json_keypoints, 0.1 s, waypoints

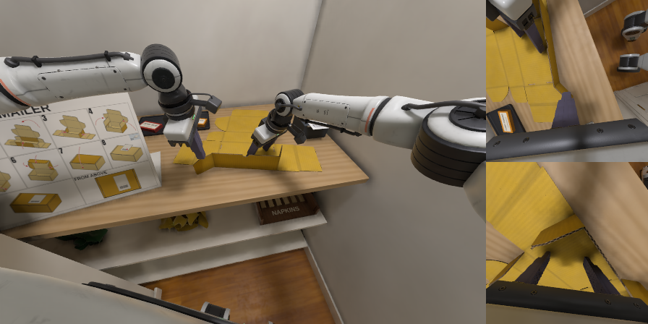R 627 68 868, 23 30 -93, -80 60 0, 84. L 480 228 957, 21 0 -98, -97 -14 -21, 0. Base. Head 13 45. Camera 146 17 1296, 69 16 -71, 22 -98 0
{"right": {"points": [600.1, 31.2, 979.3, 668.9, 36.5, 868.2, 585.9, 98.7, 868.3]}, "left": {"points": [455.1, 227.9, 1074.4, 470.7, 226.7, 955.0, 490.0, 229.6, 959.1]}, "base": [0.0, 0.0, 0.000], "head": [0.223, 0.788]}

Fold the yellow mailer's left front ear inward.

{"right": {"points": [601.8, 31.9, 966.7, 670.1, 36.9, 855.3, 586.9, 99.2, 855.6]}, "left": {"points": [457.4, 229.0, 1073.2, 472.6, 227.1, 953.8, 491.9, 230.0, 957.8]}, "base": [0.4, 0.0, 0.000], "head": [0.217, 0.787]}
